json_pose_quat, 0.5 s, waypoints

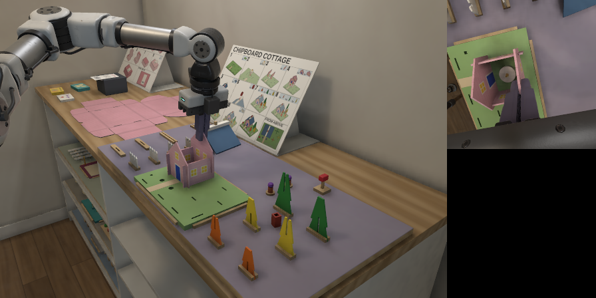R 701 59 135, -1 15 -99, 100 1 0, 2. Base. Camera 270 -667 481, 51 75 -42, 82 -57 -1
{"arm": {"position": [0.701, 0.059, 0.135], "rotation": [0.055, -0.700, -0.710, -0.051], "gripper": 0.002}, "base": [0.000, 0.000, 0.000]}

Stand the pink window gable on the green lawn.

{"arm": {"position": [0.701, 0.059, 0.114], "rotation": [0.055, -0.700, -0.711, -0.051], "gripper": 0.000}}
